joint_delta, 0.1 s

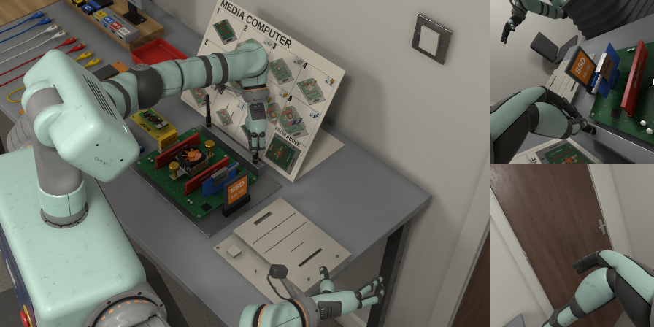R joints 1 14 -12 144 11 -72 111, 440 -176 257, 72 60 -35, 67 -74 11, 81, tips 13 -10 103, 18 89 104, 3 90 105. L joints 61 46 -49 37 144 -111 -73, 539 333 82, 0 -1 -100, 27 96 -1, 0, tips 21 -37 103, 19 -50 106, 4 -36 101. Torso joints 290. Base. Camera -85 -733 1306, 34 61 -72, 88 -48 1

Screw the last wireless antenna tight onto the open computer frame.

R499499499502499499500500 L443558517632453629552500t499501500i500498500m500496501 B500500500
